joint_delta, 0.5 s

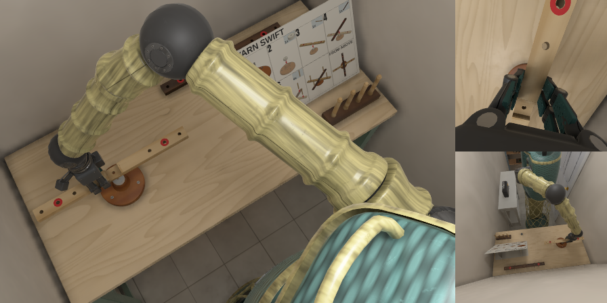R joints 113 -13 31 86 -43 -36 -22, 713 169 945, 0 0 -100, 99 -11 0, 36. Torso joints 834. Base. Camera 164 101 2116, 31 -22 -93, -62 -78 -2

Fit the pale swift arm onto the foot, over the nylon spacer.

R491495494494499504501465
